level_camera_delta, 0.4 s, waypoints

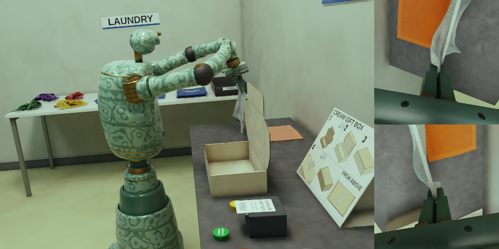R 247 345 1777, 30 95 0, 95 -30 2, 3. L 243 342 1984, 31 95 -1, -95 31 -2, 3. Base. Camera 638, -2 27 96, 100 8 0

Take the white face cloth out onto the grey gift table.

R508512500500500500497 L507513501501500502497 B500500500
